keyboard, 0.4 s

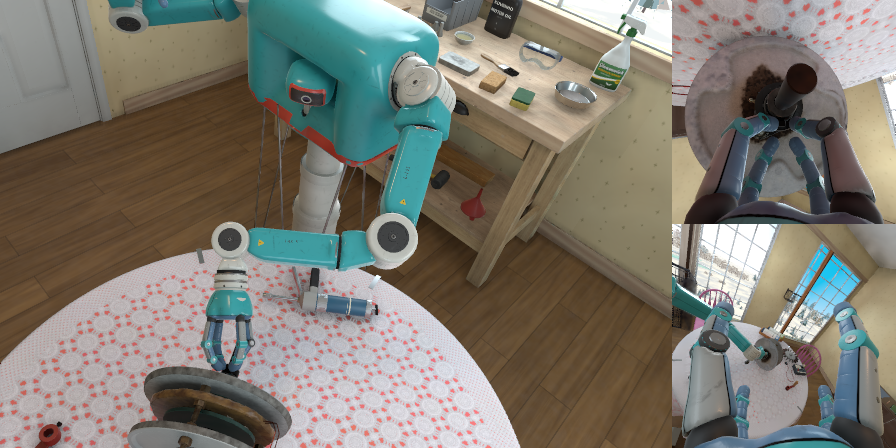R -291 356 962, 45 7 -89, -87 27 -42, 126, tips 0 -73 123, 72 0 123, 0 72 123, -72 0 123. L -85 818 450, 7 54 -84, 80 47 37, 21, tips 0 17 123, 17 0 123, 0 -17 123, -17 0 123. Camera 986, 9 70 70, 99 -13 0

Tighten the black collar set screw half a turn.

L> d4 s1 i1 q3 j7
